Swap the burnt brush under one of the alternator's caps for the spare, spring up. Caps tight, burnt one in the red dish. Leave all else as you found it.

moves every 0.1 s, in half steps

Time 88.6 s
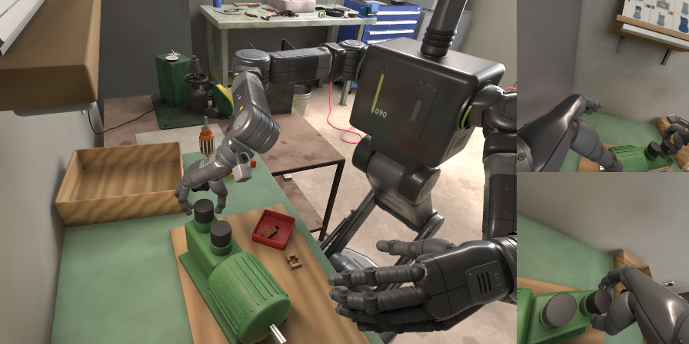C537 R476623377500600501400500492048t515515624i524578626m506579625r490540562l479540556e499573456 L537581311436558551571520567096t515512623i521394624m504394625r487393622l472396602e621619337

R502496504500380500500r500500502l500500502
R501498502497378499500r500500502e469508595
R501498502497384499500r500500502l500500502
R499496503497396499500r500500502l500500502e488502555
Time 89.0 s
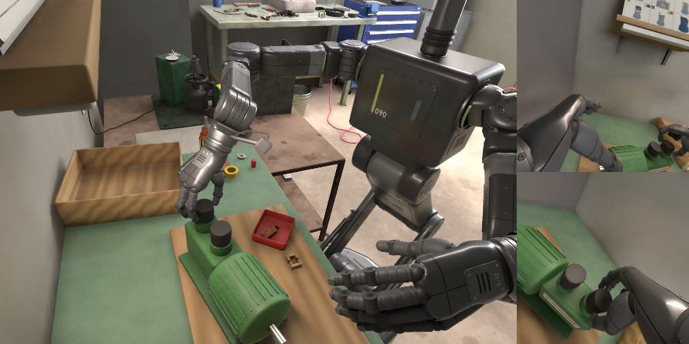C537 R477623377500600501438501421048t515515624i524578626m506579625r490540564l478540558e493573474 L537581311436558551571520567096t515512623i521394624m504394625r487393622l472396602e621619337

R498498501497406499500r500500502
R498496501497412499500
R500498500499414498500l501500501
R501498502500414500500
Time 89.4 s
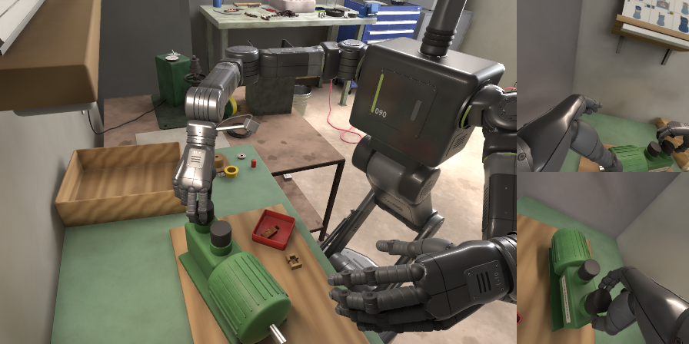C537 R476622377500600501487501401048t515515624i524578626m506579625r490540566l478539559e492576477 L537581311436558551571520567096t515512623i521394624m504394625r487393622l472396602e621619337

R501498502500408500500
R501498502498406501500
R503498501498416501500t500505501i500494500m500495500
R503498501498438501500
